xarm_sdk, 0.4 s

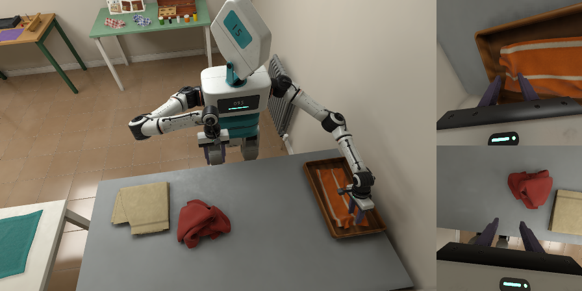R 373 -143 297, 17 1 -98, 0 -100 -1, 60. L 651 502 60, 34 14 -93, -94 2 -34, 48. Base. Camera 886 -160 1143, -58 4 -82, 12 99 -4
right.set_servo_cartesian([373.3, -143.3, 297.2, -179.6, -10.0, -0.1])
right.set_gripper_position(397)
left.set_servo_cartesian([651.2, 501.8, 60.2, -159.9, 8.1, -88.4])
left.set_gripper_position(320)
base.move(0.0, 0.0, 0.0)

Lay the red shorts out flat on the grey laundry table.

left.set_servo_cartesian([638.7, 497.9, 95.4, -160.0, 8.0, -88.4])
base.move(-0.2, 0.0, 0.0)
